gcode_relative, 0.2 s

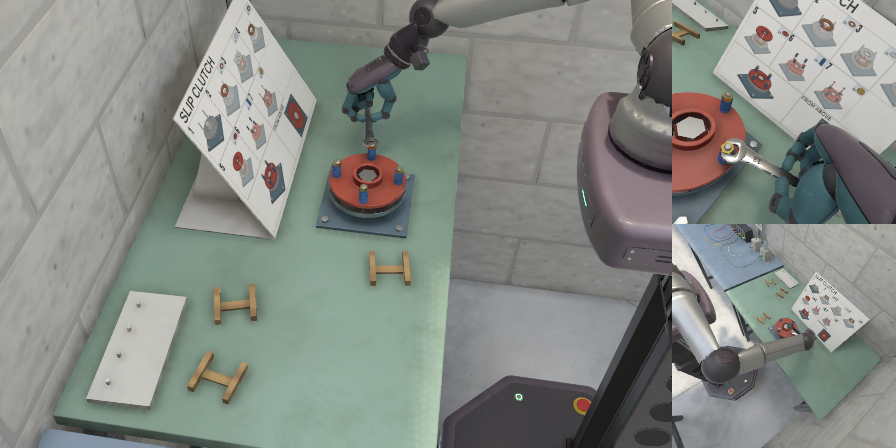R 491 -327 948, -5 15 -99, 98 19 -2, 2, tips 18 34 106, 18 58 108, 6 45 62, -10 43 56, -22 42 51. Base. Camera 360 815 1875, 12 -68 -73, -99 -17 0

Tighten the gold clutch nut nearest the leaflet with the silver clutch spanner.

G91 G1 X-0.1 Y-0.8 Z0.1 A-0.8 B2.0 C-0.1 S0.0
